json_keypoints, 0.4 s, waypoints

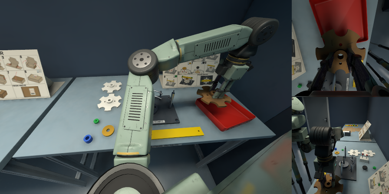R 413 -494 155, 0 1 -100, -94 35 1, 36. Base. Head -25 43. Camera 231 -36 461, 66 -31 -69, -43 -90 0
{"arm": {"points": [413.3, -495.0, 275.0, 439.3, -503.5, 154.8, 386.8, -483.8, 155.2]}, "base": [0.0, 0.0, 0.000], "head": [-0.440, 0.758]}

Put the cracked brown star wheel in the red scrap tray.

{"arm": {"points": [368.2, -583.6, 215.3, 390.0, -591.8, 95.3, 346.2, -575.2, 95.4]}}
